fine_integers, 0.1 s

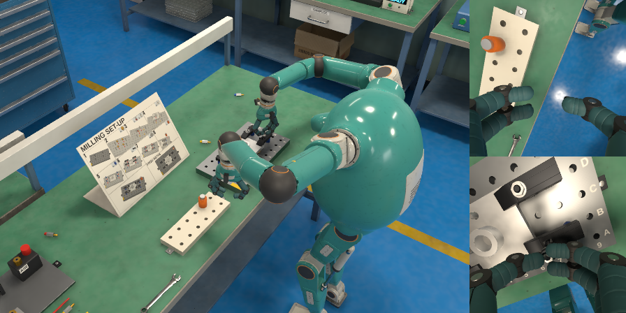R 400 -26 99, 3 0 -100, -39 -92 -1, 1, tips 0 -12 131, 12 6 131, -12 6 130. L 278 401 164, 1 0 -100, -95 -30 -1, 30, tips 0 24 130, 12 -23 131, -12 -23 131. Base. Camera -353 1303 1311, 42 -62 -66, -82 -57 1
39955,-2618,9916,-30716,6172,-385,147,0,-1240,13062,1152,608,13065,-1151,627,13043,27836,40104,16364,-25265,18541,-111,3045,0,2441,12991,1152,-2319,13066,-1152,-2308,13055,0,0,0

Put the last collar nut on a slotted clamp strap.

39893,-2566,9722,-30713,6182,-383,0,0,-821,12809,1152,326,12864,-1152,349,12884,27837,40104,16361,-25265,18541,-110,3029,0,2434,12993,1151,-2391,13057,-1151,-2342,13120,11,9,1
